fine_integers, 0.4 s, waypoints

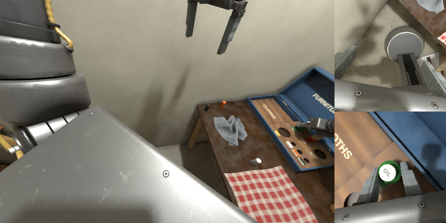R 743 -394 66, 49 12 -87, 24 -97 1, 34. L 440 149 452, 0 0 -100, -34 -94 0, 110. Head 35 55. Camera 109 41 588, 47 33 -82, 57 -82 0
74301,-39356,6551,-29580,-3696,-7944,3408,44002,14944,45218,-30937,5414,-3,11000,6097,9604

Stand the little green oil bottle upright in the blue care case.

74300,-39394,5774,-29576,-3697,-7943,2965,44000,14947,45219,-30942,5394,-4,11000,6098,9602
